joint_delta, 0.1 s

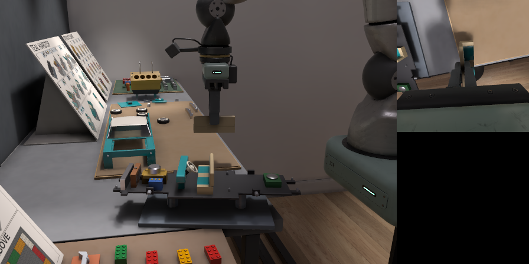R joints 14 10 7 126 -2 44 2, 416 -50 119, 0 0 -100, -14 -99 0, 6. Torso joints 458. Base. Camera 581 687 323, -17 -94 -30, -98 17 0

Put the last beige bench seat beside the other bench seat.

R476486548495493521371494
